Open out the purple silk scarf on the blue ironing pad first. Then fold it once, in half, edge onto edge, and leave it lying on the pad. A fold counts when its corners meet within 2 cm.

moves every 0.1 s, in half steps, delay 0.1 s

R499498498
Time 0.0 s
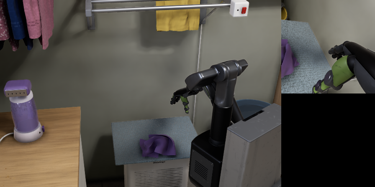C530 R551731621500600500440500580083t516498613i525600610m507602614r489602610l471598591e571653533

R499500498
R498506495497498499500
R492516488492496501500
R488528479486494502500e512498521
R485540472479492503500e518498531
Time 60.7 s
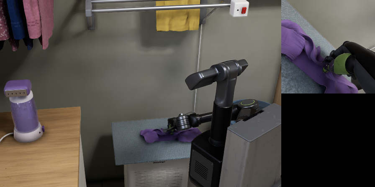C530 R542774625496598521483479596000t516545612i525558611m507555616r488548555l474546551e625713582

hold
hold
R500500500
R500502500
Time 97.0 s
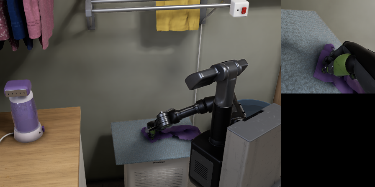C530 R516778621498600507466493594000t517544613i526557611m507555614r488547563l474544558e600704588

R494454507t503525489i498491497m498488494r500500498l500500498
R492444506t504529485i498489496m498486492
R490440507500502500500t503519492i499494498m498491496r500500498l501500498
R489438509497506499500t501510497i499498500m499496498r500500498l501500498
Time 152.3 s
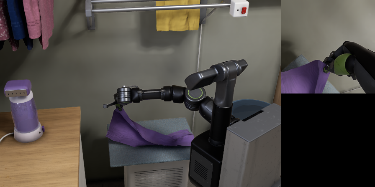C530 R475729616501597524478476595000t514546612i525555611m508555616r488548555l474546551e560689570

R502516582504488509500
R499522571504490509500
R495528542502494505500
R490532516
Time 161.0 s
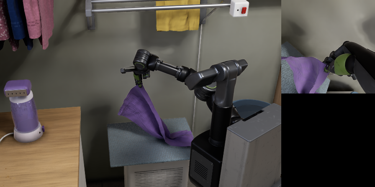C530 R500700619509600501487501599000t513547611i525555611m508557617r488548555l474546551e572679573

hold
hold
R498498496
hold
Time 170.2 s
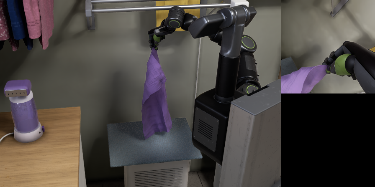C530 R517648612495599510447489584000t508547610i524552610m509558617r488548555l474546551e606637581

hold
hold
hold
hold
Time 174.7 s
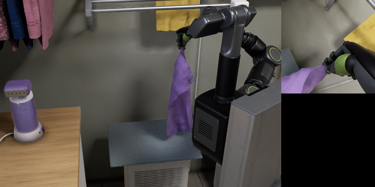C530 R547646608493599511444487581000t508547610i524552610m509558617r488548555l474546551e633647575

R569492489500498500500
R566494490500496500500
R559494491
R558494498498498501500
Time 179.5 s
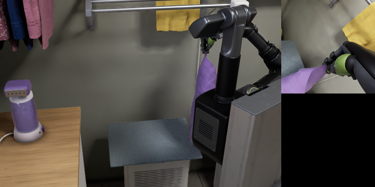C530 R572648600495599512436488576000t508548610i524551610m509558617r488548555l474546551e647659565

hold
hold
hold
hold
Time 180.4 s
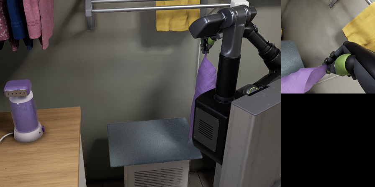C530 R572648600495599512436488576000t508548610i524551610m509558617r488548555l474546551e647659565

R529508476501500508500
R543508470502496510500
R548508474503490507500
R552506483504486505500i497487493
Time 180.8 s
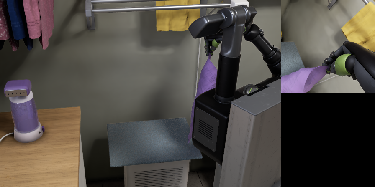C530 R577649596490599513436484575000t508547610i524551610m509557617r488548555l474546551e651665561

R552506490503482503500
R551510492502480504500
R546520495501478502500
R531530497500478500500
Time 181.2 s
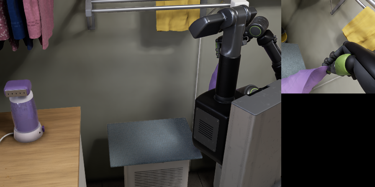C530 R588651593485598514428479566000t507548610i525550609m509557617r488548555l474546551e654675554

R517534499500480500500t515535479
R504524500500488500500
hold
hold
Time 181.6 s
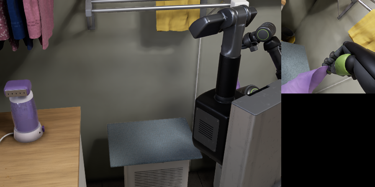C530 R593657593482598512420479556000t506548610i524549609m509557617r488548555l474546551e655682548

hold
hold
hold
R496500502
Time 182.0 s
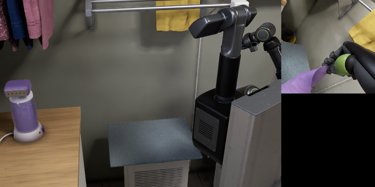C530 R593657593483598512420479556000t506548610i524549609m509557617r488548555l474546551e655682548

hold
hold
hold
hold
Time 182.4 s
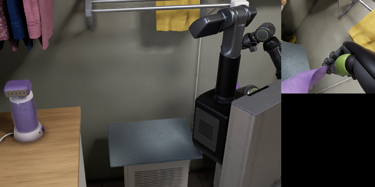C530 R593657594483598512420479556000t506548610i524549609m509557617r488548555l474546551e655682549

hold
hold
hold
hold
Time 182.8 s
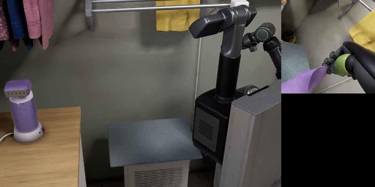C530 R593657594483598512420479556000t506548610i524549609m509557617r488548555l474546551e655682549

hold
hold
hold
hold
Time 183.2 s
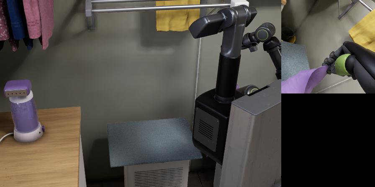C530 R593657594483598512420479556000t506548610i524549609m509557617r488548555l474546551e655682549

hold
hold
hold
hold
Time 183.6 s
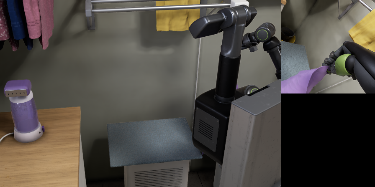C530 R593657594483598512420479556000t506548610i524549609m509557617r488548555l474546551e655682549

hold
hold
hold
hold
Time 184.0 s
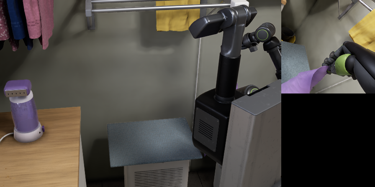C530 R593657594483598512420479556000t506548610i524549609m509557617r488548555l474546551e655682549

hold
hold
hold
hold
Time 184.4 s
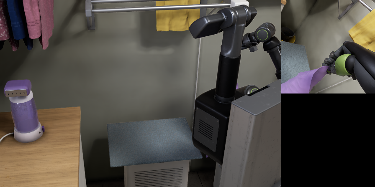C530 R593657594483598512420479556000t506548610i524549609m509557617r488548555l474546551e655682549

hold
hold
hold
hold
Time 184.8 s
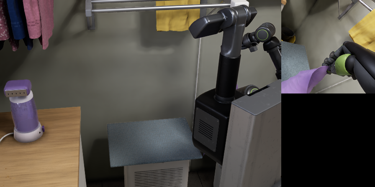C530 R593657594483598512420479556000t506548610i524549609m509557617r488548555l474546551e655682549

hold
hold
hold
hold
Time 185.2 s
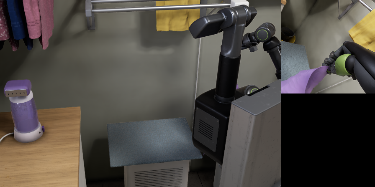C530 R593657594483598512420479556000t506548610i524549609m509557617r488548555l474546551e655682549

hold
hold
hold
R497506499e500506500
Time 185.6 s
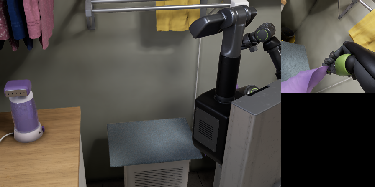C530 R593657594483598512420479556000t506548610i524549609m509557617r488548555l474546551e655682549

R497520499e500522500
R500538500e501538497
R500550500e500550496
R497554499e500552496
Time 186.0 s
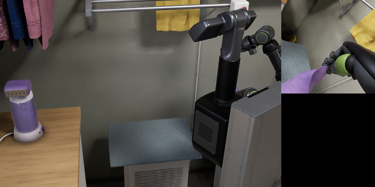C530 R593660593483598512420479556000t506548610i524549609m509557617r488548555l474546551e655686548

R497548499e500548500
R497536499e499540507
R497518499
R497504499
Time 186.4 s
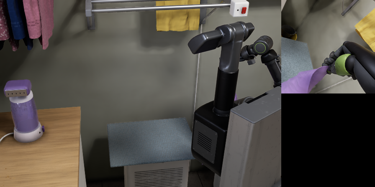C530 R593671594483598512420479556000t506548610i524549609m509557617r488548555l474546551e655696548

hold
hold
hold
hold
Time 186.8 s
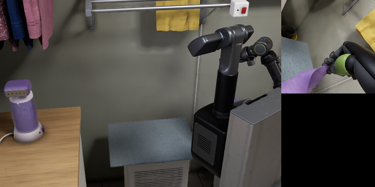C530 R593672593483598512420479556000t506548610i524549609m509557617r488548555l474546551e655696548

hold
hold
R485500516500494500500
R471500528500490500500
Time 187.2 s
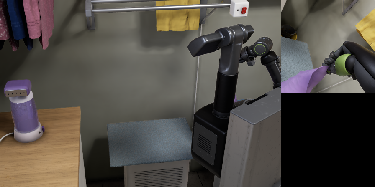C530 R593672594483598512420479556000t506548610i524549609m509557617r488548555l474546551e655696548

R457500537499490498500
R449500534499490498500
R442498526
R438498519500496500500
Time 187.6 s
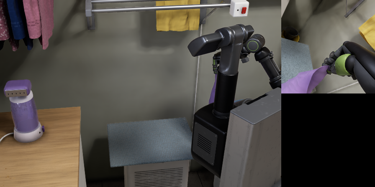C530 R586672600483598510416480551000t506548610i524549609m509557617r488548555l474546551e654691553

R437500515499498498500
R436500513
R435498512
R436498513500498500500
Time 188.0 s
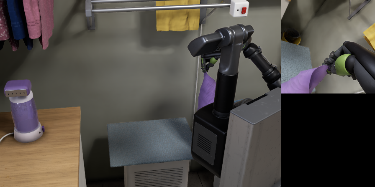C530 R575672603484598509415481549000t506548610i524549609m509557617r488548555l474546551e652684559

R436500513
R438500513499498498500
R438502513
R438504513
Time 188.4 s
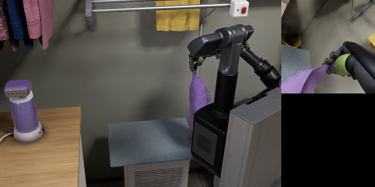C530 R562672606484598508414482548000t506548610i524549609m509557617r488548555l474546551e647676566

R438506513500500500500
R438508513499500498500
R439510514499500498500
R439510514
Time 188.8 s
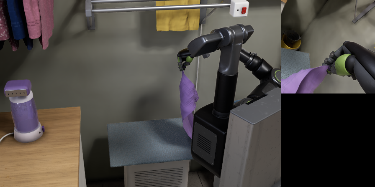C530 R548674609486599507414484548000t506548610i524549609m509557617r488548555l474546551e641669571

R439510514499500498500
R438510513
R444508512
R456508509500500500500
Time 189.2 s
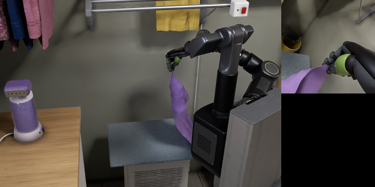C530 R536676613488599506413486548000t506548610i524549609m509557617r488548555l474546551e632663576

R473502503
hold
hold
R501500497
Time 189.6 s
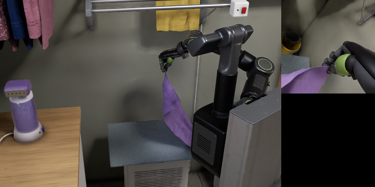C530 R529677614488599506413486548000t506548610i524549609m509557617r488548555l474546551e628661578

hold
hold
R499498498
R501498497
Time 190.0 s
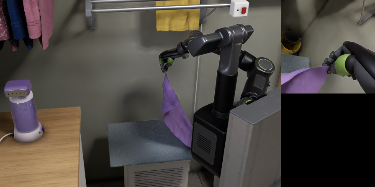C530 R529677614488599506413486548000t506548610i524549609m509557617r488548555l474546551e628661578

hold
hold
R498498496
hold
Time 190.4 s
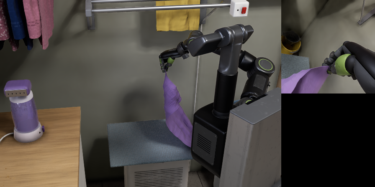C530 R530677614488599506413486548000t506548610i524549609m509557617r488548555l474546551e628661578

hold
hold
hold
hold
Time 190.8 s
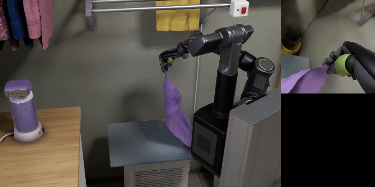C530 R530677614488599506413486548000t506548610i524549609m509557617r488548555l474546551e628661578

hold
hold
hold
hold
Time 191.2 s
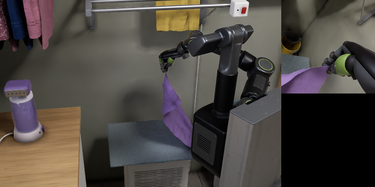C530 R530677614488599506413486548000t506548610i524549609m509557617r488548555l474546551e628661578

hold
hold
hold
hold
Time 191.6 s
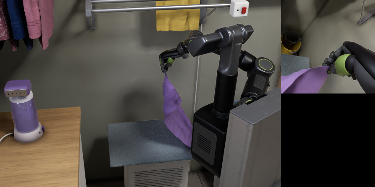C530 R530677614488599506413486548000t506548610i524549609m509557617r488548555l474546551e628661578

hold
hold
hold
hold
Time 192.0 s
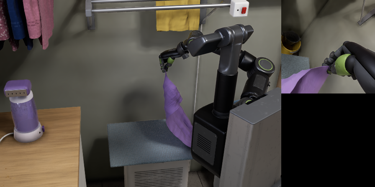C530 R530677614488599506413486548000t506548610i524549609m509557617r488548555l474546551e628661578

hold
hold
hold
hold
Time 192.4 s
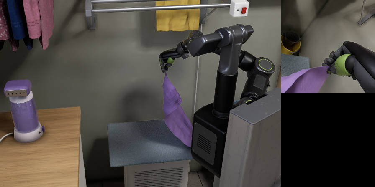C530 R530677614488599506413486548000t506548610i524549609m509557617r488548555l474546551e628661578

hold
hold
hold
hold
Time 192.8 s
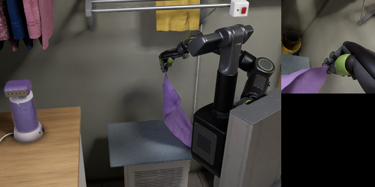C530 R530677614488599506413486548000t506548610i524549609m509557617r488548555l474546551e628661578

hold
hold
hold
hold
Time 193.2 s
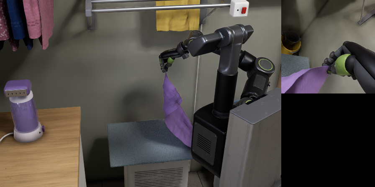C530 R530677614488599506413486548000t506548610i524549609m509557617r488548555l474546551e628661578

hold
hold
hold
R499502498e499510503
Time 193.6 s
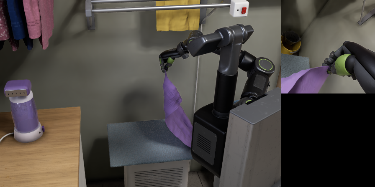C530 R530677614488599506413486548000t506548610i524549609m509557617r488548555l474546551e628661578

R499514498e499520503
R499530498e500532500
R499542498e500542500
R499542498e500544500
